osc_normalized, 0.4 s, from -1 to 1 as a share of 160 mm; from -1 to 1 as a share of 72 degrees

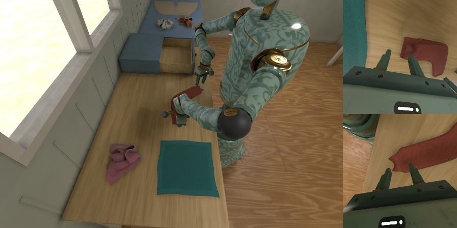R 259 -119 59, 7 7 -99, 78 62 10, 48. L 394 238 73, 3 -26 -97, 9 -96 26, 47. Base. Camera 419 797 813, 3 -63 -77, -100 -6 2

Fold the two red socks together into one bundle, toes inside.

[0.014, -0.029, -0.159, -0.001, 0.001, 0.013, 0.13, 0.000, 0.000, 0.000, 0.000, 0.000, 0.000, 0.14, 0.000, 0.000, 0.000]
